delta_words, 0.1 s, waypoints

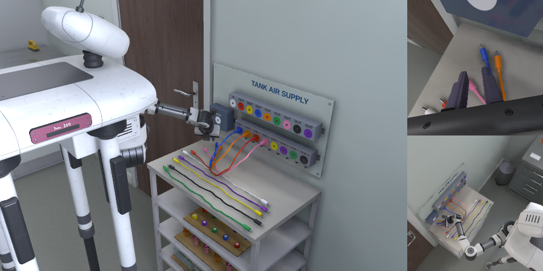R 29 848 1562, 13 76 63, 98 0 -21, 22. Base. Camera 924, 0 47 88, 100 0 0

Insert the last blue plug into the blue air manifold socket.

R right 32 down 26 away 48 tipaway 1 ccw 5 B500500500
